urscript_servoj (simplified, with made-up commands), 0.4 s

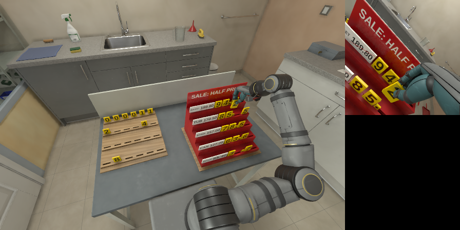R joints 98 89 121 90 -83 79 -7, 432 -321 253, 10 0 -100, 100 0 10, 2, tips 13 32 104, 18 48 105, 3 46 106. Torso joints 504. Base. Head -17 46. Camera 17 134 698, 67 -20 -72, -28 -96 0
servoj([1.7158, 1.5514, 2.1142, 1.5637, -1.4553, 1.3793, -0.1235])
rq_move(248)
set_thumb([0.013, 0.032, 0.104])
set_index([0.018, 0.048, 0.105])
set_middle([0.003, 0.046, 0.106])
set_torso([0.504])
set_base([0.000, 0.000, 0.0000])
set_head([-0.2884, 0.7991])

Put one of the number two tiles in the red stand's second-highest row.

servoj([1.7340, 1.6051, 2.0553, 1.4925, -1.4707, 1.3302, -0.2460])
rq_move(255)
set_thumb([0.014, 0.038, 0.103])
set_index([0.018, 0.045, 0.105])
set_middle([0.004, 0.044, 0.106])
set_head([-0.2897, 0.7992])
